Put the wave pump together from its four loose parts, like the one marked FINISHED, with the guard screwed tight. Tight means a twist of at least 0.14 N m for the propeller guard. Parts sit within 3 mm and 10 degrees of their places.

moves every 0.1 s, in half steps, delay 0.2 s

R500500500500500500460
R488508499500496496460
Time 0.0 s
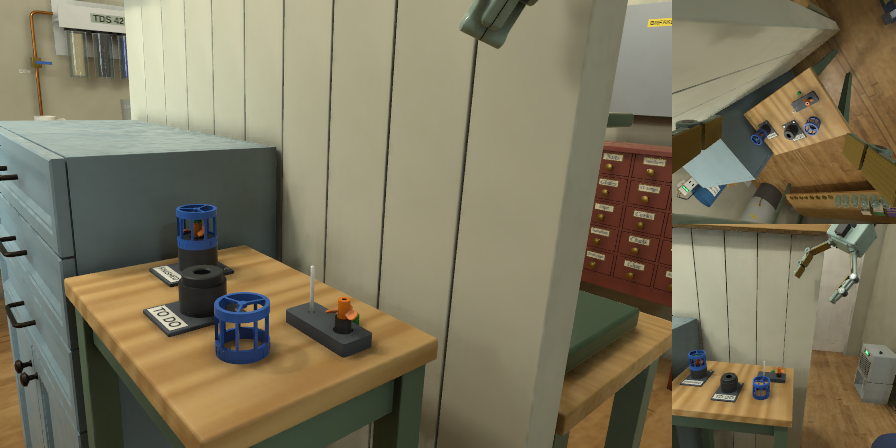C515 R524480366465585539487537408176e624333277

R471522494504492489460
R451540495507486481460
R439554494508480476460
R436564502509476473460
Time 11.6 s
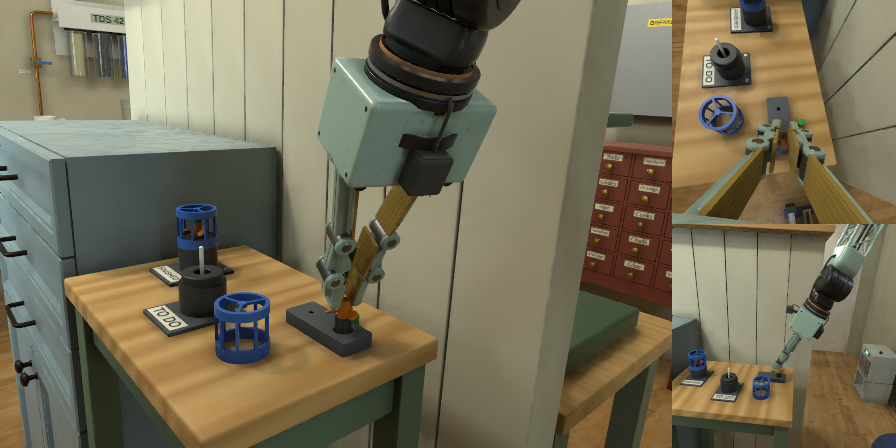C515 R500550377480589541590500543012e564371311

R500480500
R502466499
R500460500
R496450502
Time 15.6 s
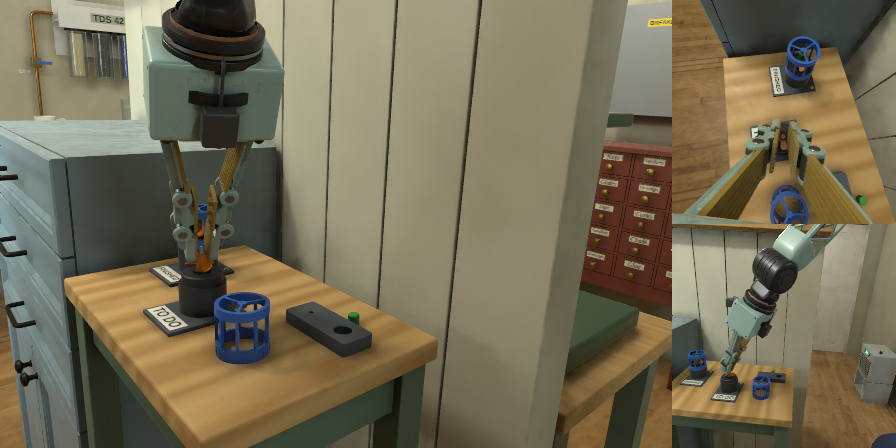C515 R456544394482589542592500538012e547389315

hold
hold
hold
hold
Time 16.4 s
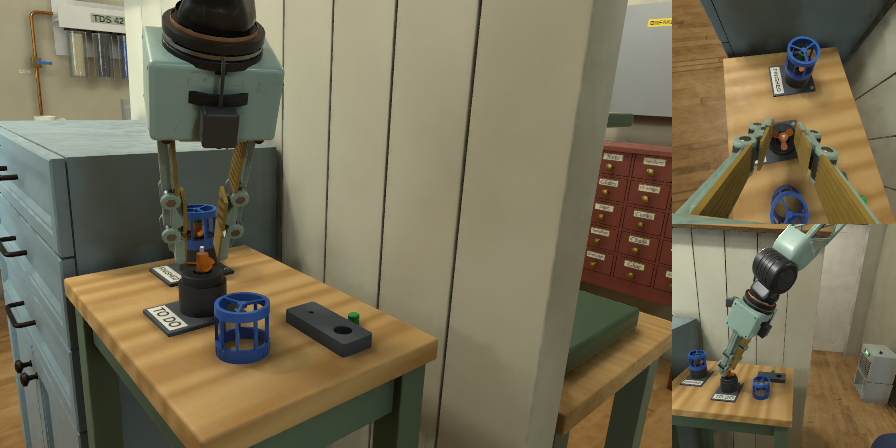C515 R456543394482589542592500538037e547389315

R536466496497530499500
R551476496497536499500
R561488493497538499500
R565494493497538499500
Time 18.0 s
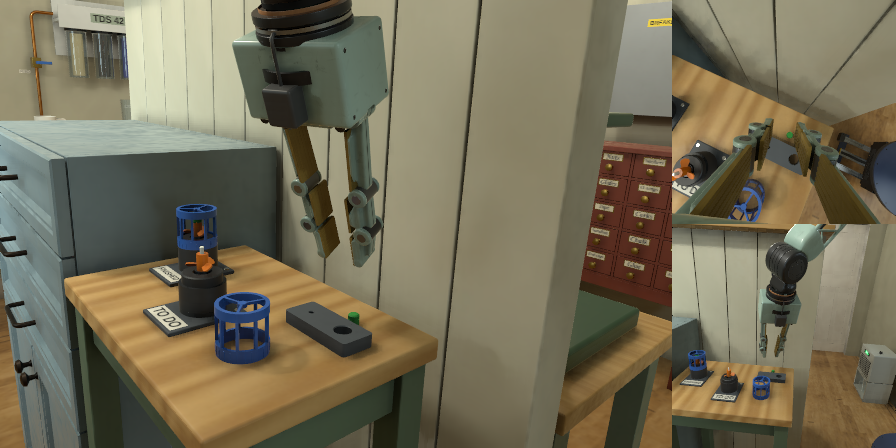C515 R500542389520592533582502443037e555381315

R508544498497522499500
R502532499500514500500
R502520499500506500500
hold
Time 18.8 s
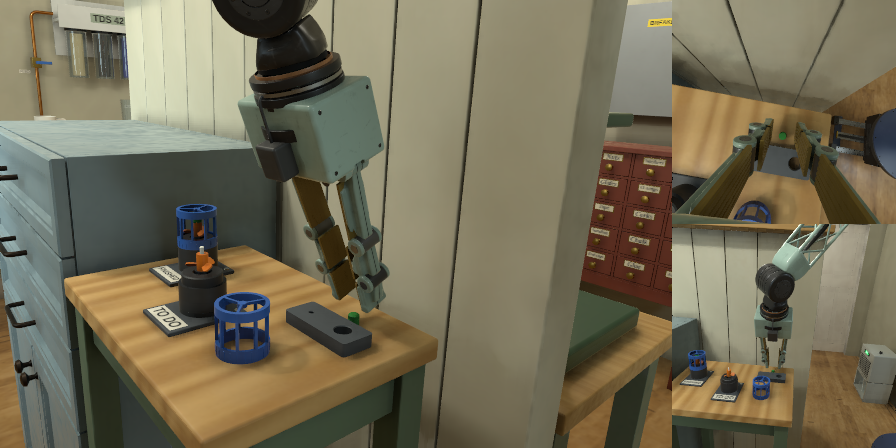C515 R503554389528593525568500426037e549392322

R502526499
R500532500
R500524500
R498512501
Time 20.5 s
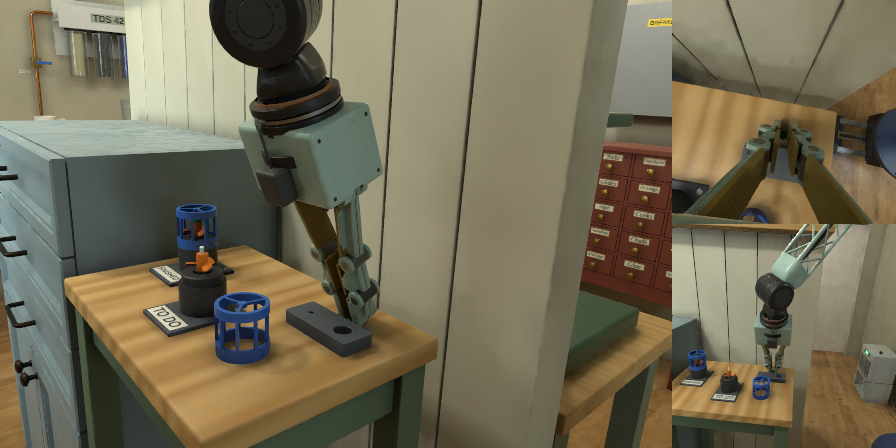C515 R503560389528593525568500426011e547396323

R494440501500482500500
R479426501500474500500
R460420504499468498500
R436432506499466498500
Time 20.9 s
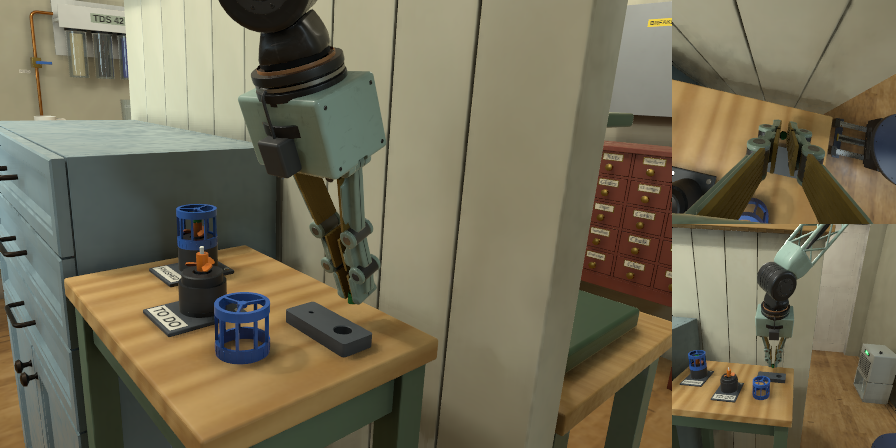C515 R503551389526593527572500431011e551389320

R418450510499466498500
R404472513502464499500
R400488512503464501500
R397498512502464504500
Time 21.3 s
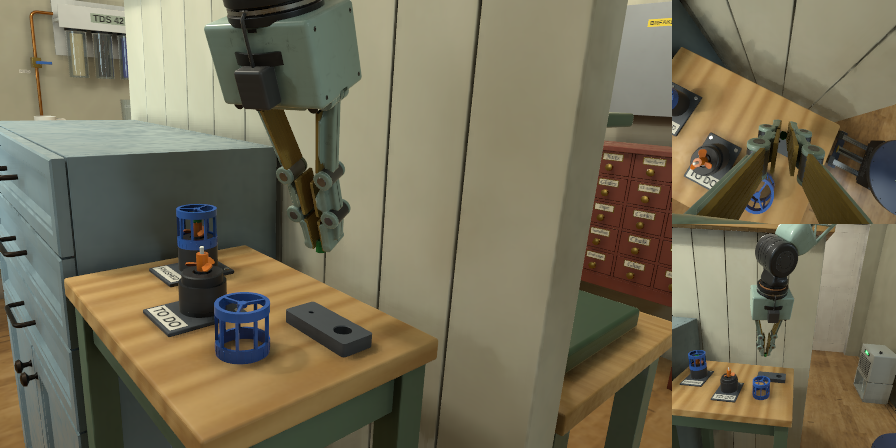C515 R490536390519593532587499451011e553384315

R399500511502464504500
R409504510502466504500
R425508509503472505500
R448512507503480505500
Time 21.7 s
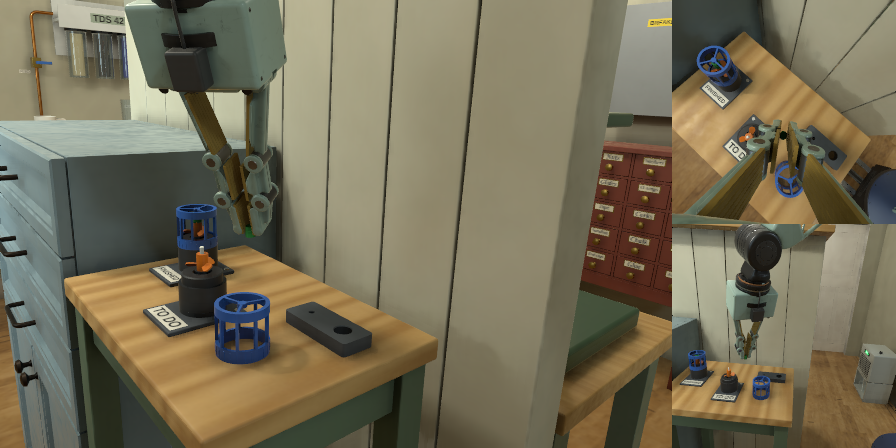C515 R469534392511593535597498475011e545391314

R469514504
R486510502502496504500
hold
hold
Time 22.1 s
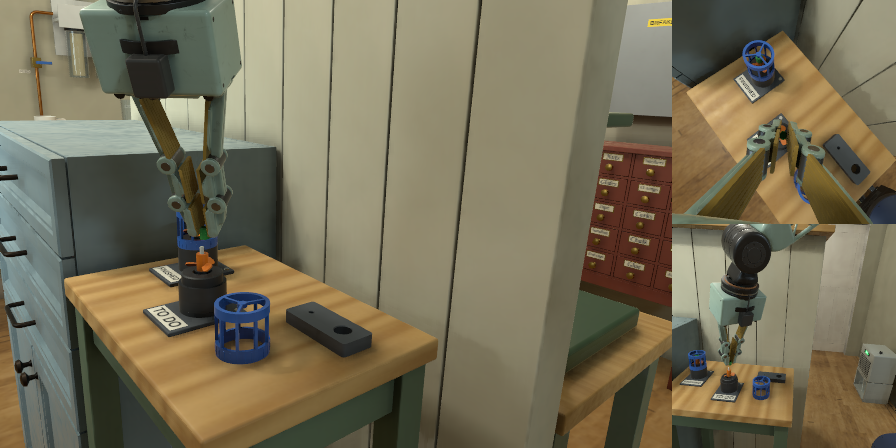C515 R457536394505593537599499489011e541396314

hold
R500506500
R500510500
R500512500
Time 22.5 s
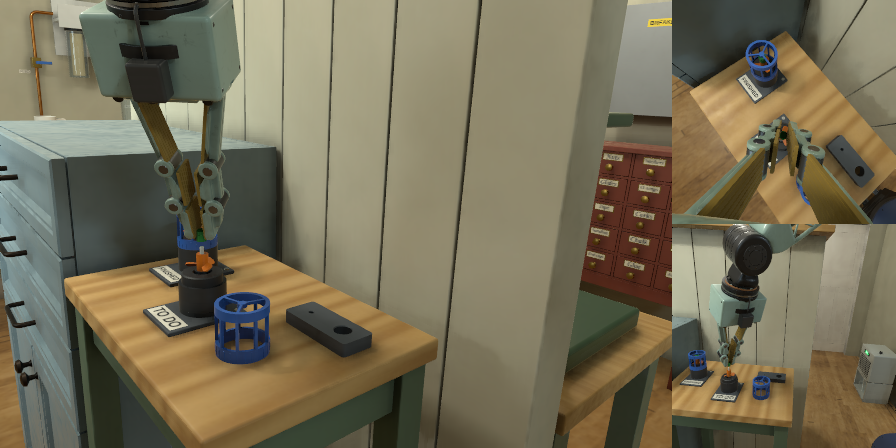C515 R456537394504593538600500490011e541396314

R500512500
R500512500
R500512500
R500508500
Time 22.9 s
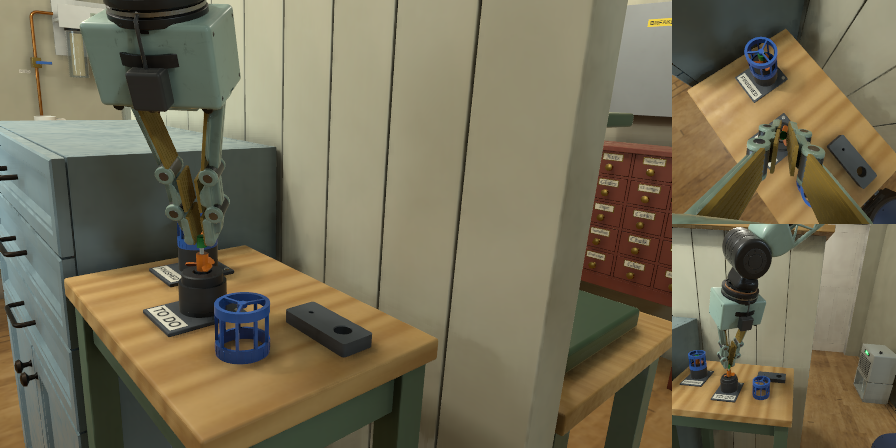C515 R457539394504593537599500490011e541397315

R499506498
hold
hold
hold
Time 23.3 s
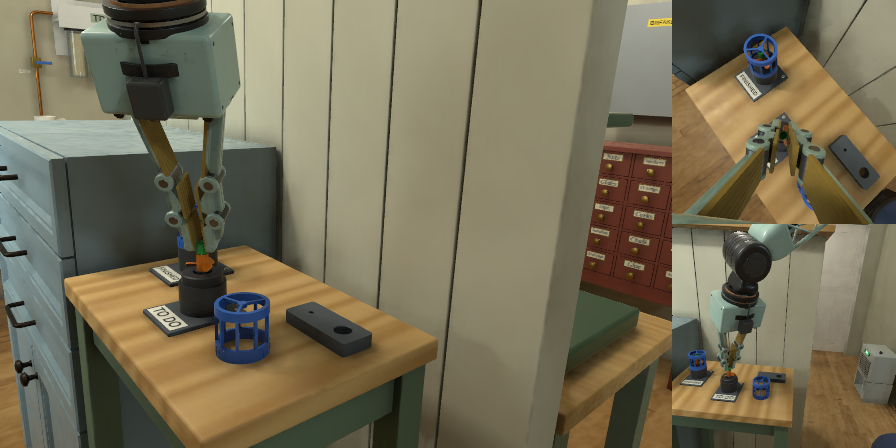C515 R456541394504593537599500490012e540398315

R501504502498498501540
R501504502500498500540
R501504502500500500540
R499502498500500500540
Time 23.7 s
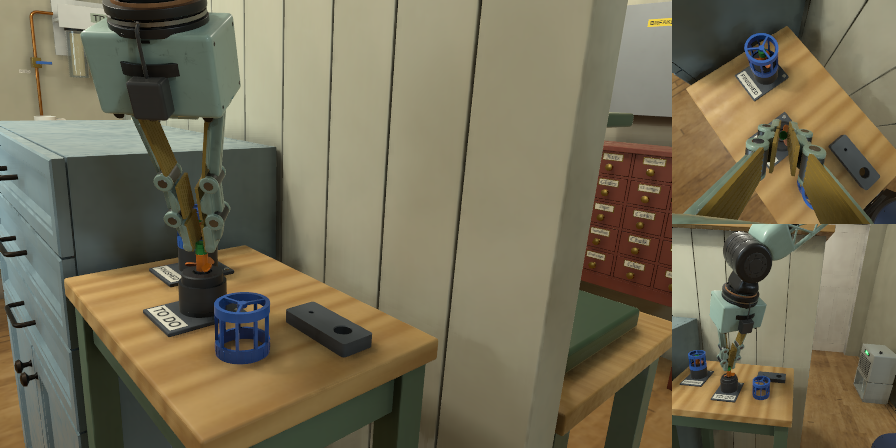C515 R456541394503593537600500490013e540398315

R500498500500500500540
R500498500500500500531
hold
hold
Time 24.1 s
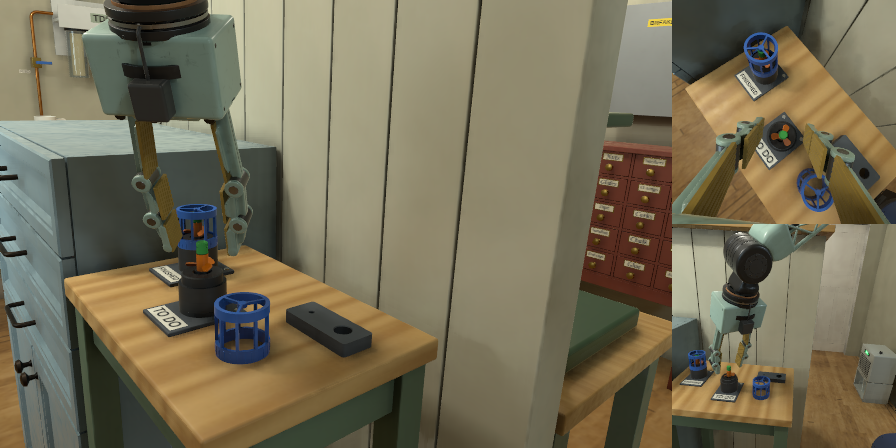C515 R456541394503593537600500491073e540398315

R500498500
R500488500498498501500
R501476497497496499500
R507474488495486498500
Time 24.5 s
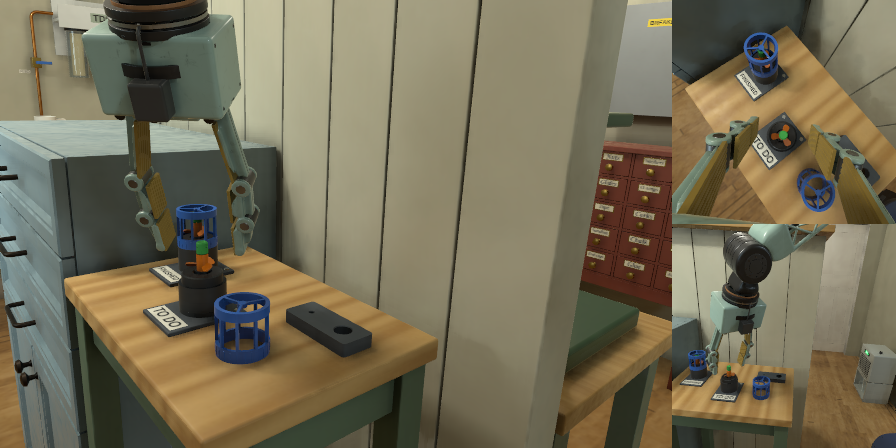C515 R457541394504593537600500491082e540398315

R514482478489478496500
R522488472487472495500
R524492466485468496500
R527498463482466495500
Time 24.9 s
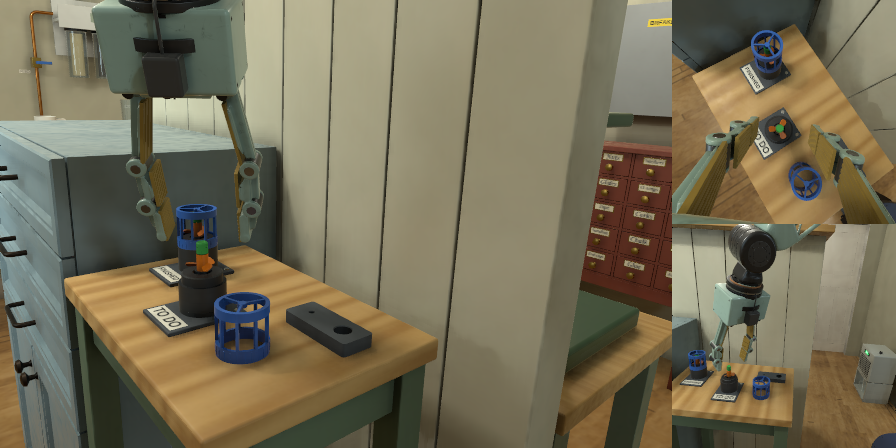C515 R459536391501594533600498503082e544393314

R526496466482468495500
R526500466481468493500
R525502464481468493500
R525504464482468495500
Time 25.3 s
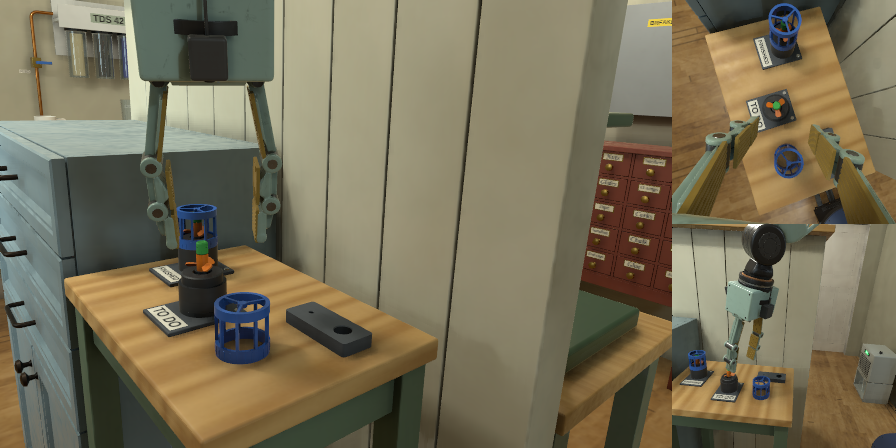C515 R464535383497597523596496528082e549387314

R525508464482468495500
R526514466481468493500
R522520472481468493500
R516524479484470494500
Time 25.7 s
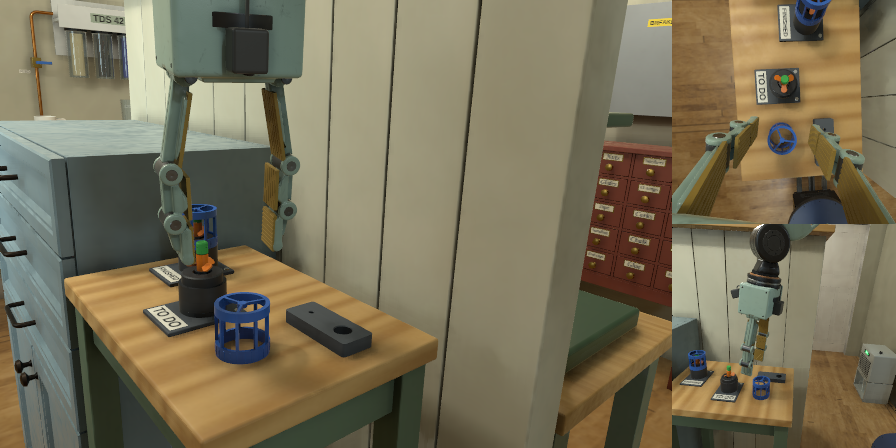C515 R469536376497599513588497548082e553383315

R511526486487476495500
R505526491489486496500
R503524496495494498500
R502512499
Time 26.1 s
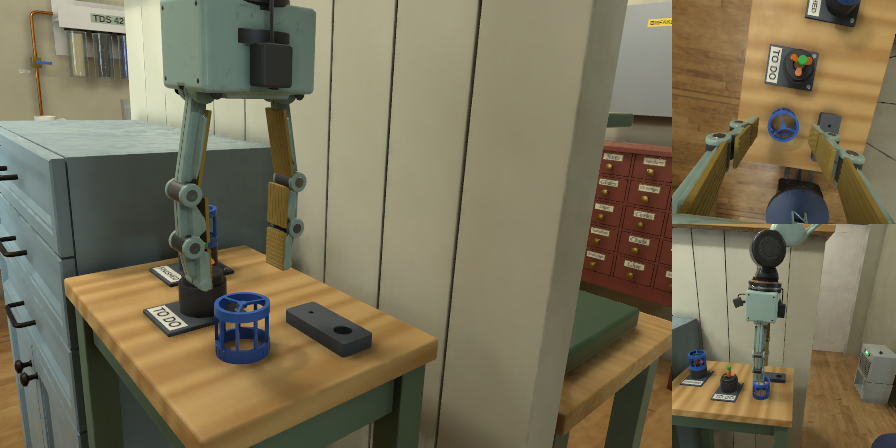C515 R472541371499600502574499567082e553386318

hold
R500500500
hold
R500502500500498500488
R500510500
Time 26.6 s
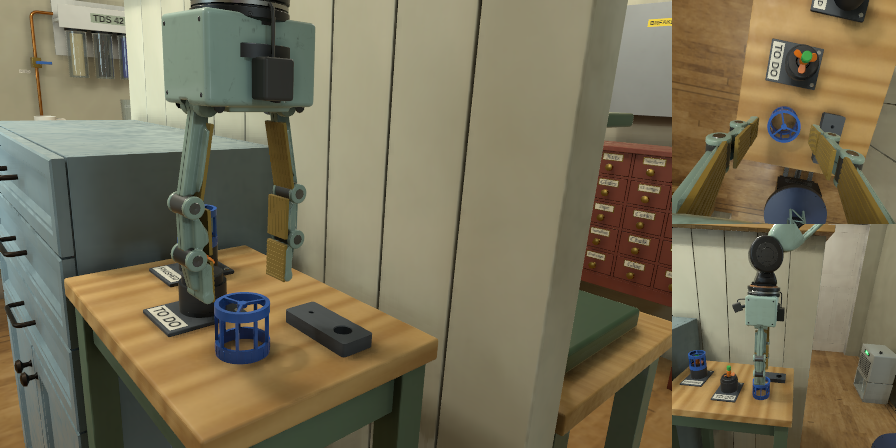C515 R473544371500600500573500568082e552388319

R500522500
R500530500
R500532500
R500526500
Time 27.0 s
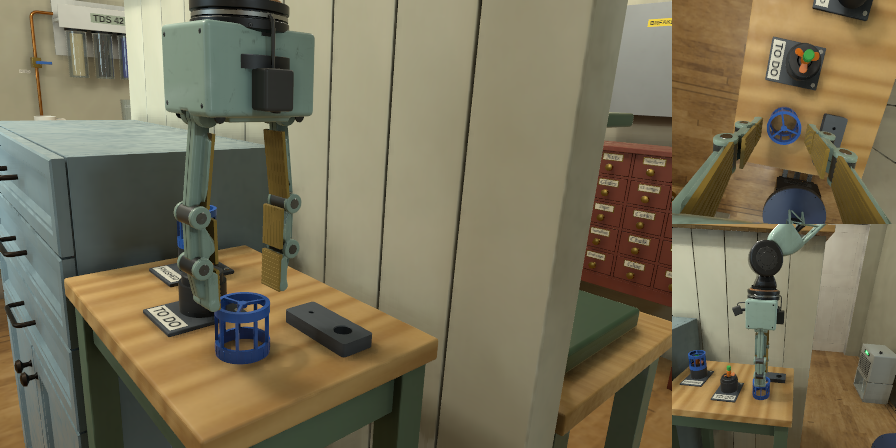C515 R473547371500600500573500569070e551389320

R498518501
R500510500
R500504500
hold
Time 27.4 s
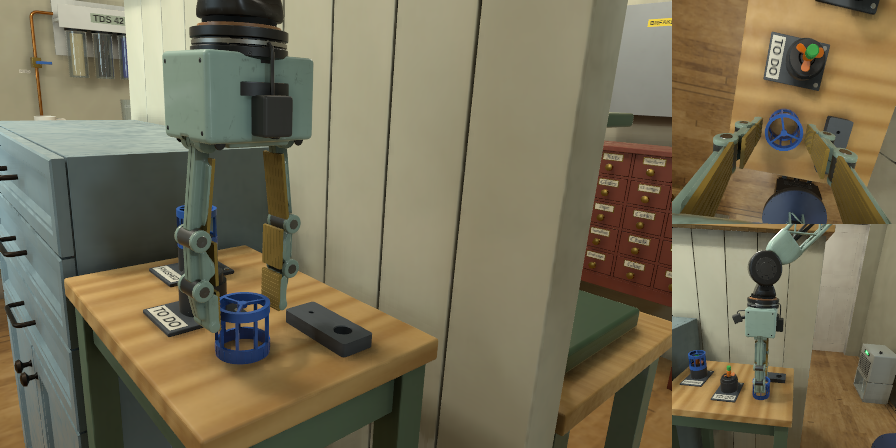C515 R473552371500600500573500569070e549392321

hold
R500500500500500500460
R500500500500500500460
R500500500500500500460
R500500500500502500460
R500500500500502500490
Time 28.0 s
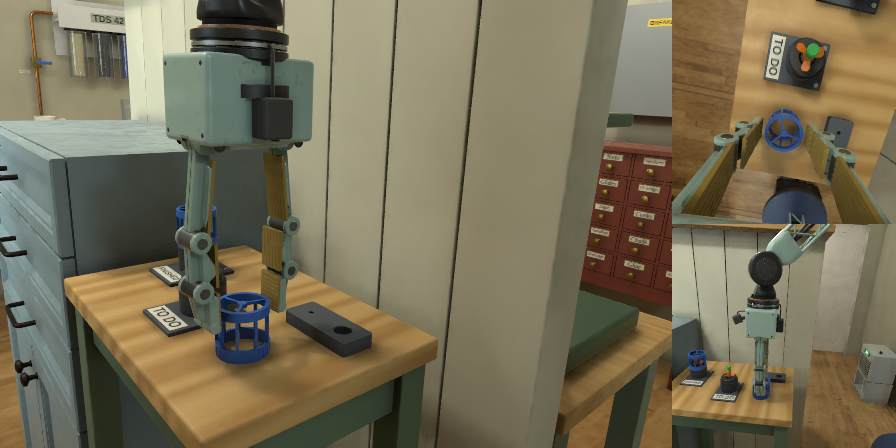C515 R473552371500600500573500569064e549392321

R500500500500500500490
R500494500500498500490
R500482500500494500500
R500470500500488500500
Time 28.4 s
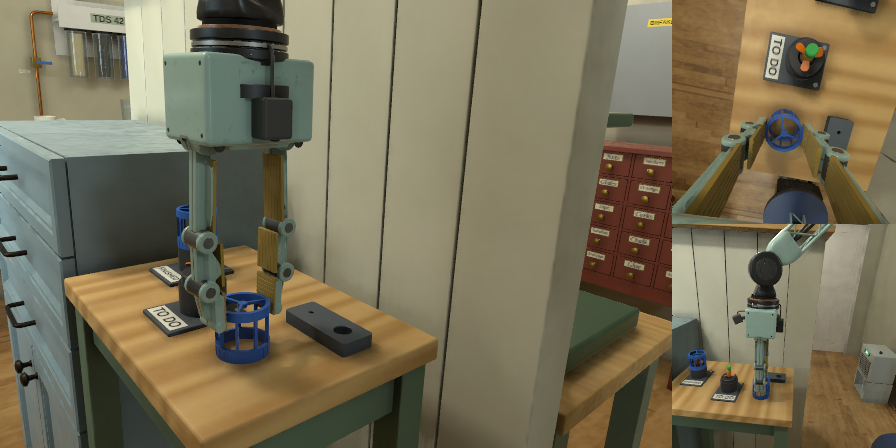C515 R473552371500600500573500568056e549392321

R500462500500478500500
R499458503499470498500
R497456504499466498500
R495454504499464498500
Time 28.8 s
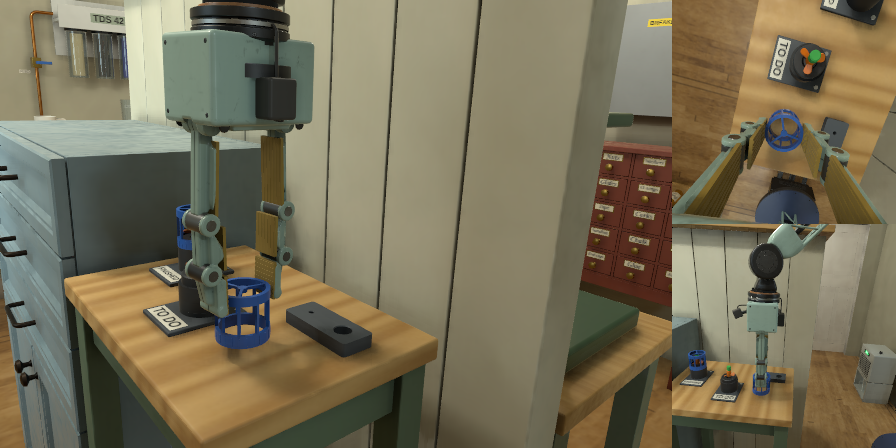C515 R473547371499600501566500575056e551389320

R495454507500464500500
R494454510500464500500
R491456513499464498500
R489458519499464498500
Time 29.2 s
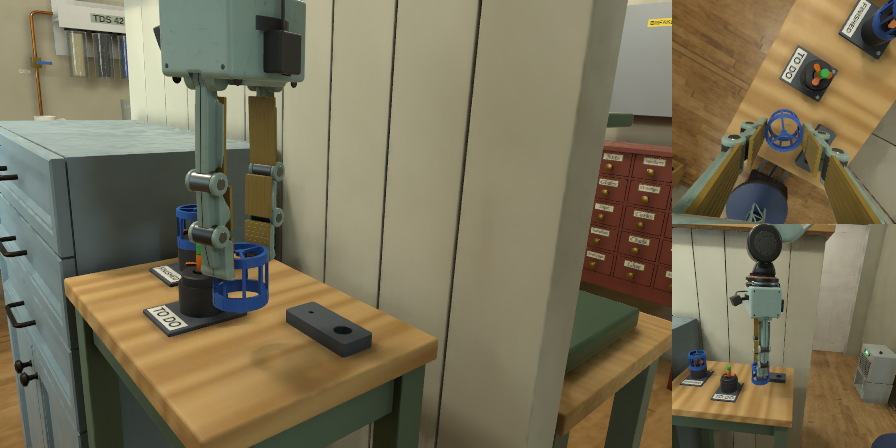C515 R472537372500600500544500590056e554385318

R484464523500464500500
R481470529498464501500
R476478534500464500500
R473488537500464500500
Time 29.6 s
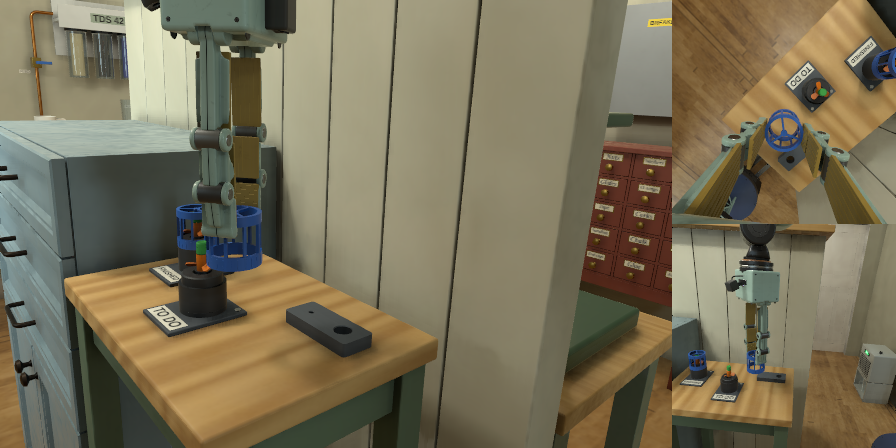C515 R469527375500600500518500598056e555384319

R473496537501464502500
R472500540501464502500
R472504540501464502500
R472508540503464501500
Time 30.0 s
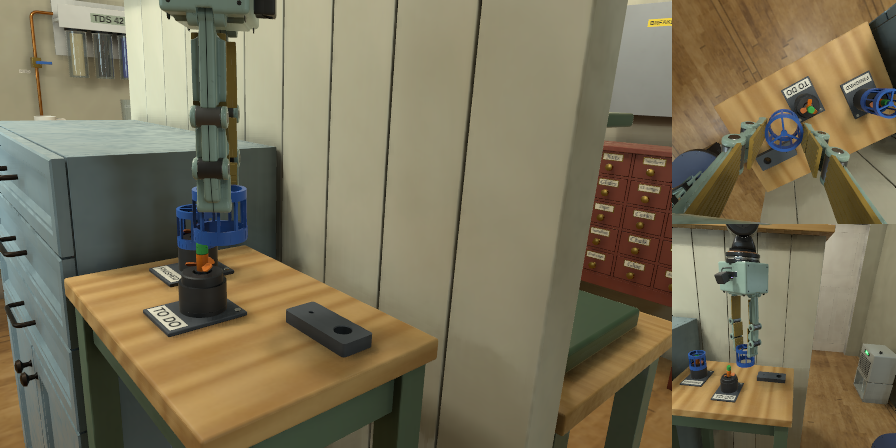C515 R464524383501600499490501600056e552390323

R473516537503464501500
R479528530501470502500
R487546519502480504500
R494550510502490504500
